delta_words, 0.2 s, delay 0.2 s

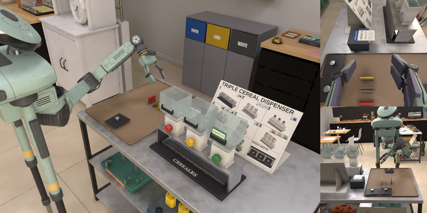R -10 675 1341, 49 70 -52, -73 0 -69, 75. Base. Camera 892, 0 54 84, 100 0 0

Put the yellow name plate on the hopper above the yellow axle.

R left 13 down 86 away 45 tipaway 0 B500500500
